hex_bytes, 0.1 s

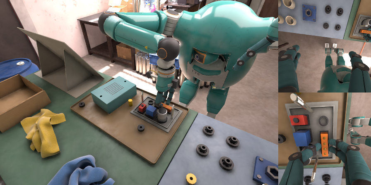R 79 436 448, -1 100 0, 59 0 81, 17, tips 0 -18 144, 12 17 145, -12 17 146. L 342 236 352, 0 100 0, -85 0 52, 126, tips 0 75 145, 12 -74 147, -12 -74 147. Base. Camera 477, -3 64 77, 100 5 0

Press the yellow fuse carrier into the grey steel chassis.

8577DE7587FF80181CDCC8008008008008117FB8008187FB800800800800800800000800800800800800800800800800800800800
